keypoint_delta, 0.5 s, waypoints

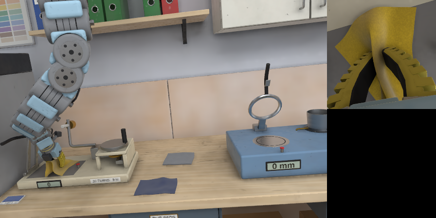R -547 462 1155, 3 87 50, 100 0 -6, 8. Base. Camera 517, -2 21 98, 99 11 0

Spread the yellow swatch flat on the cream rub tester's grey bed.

R500504501496501499505501499 B500500500
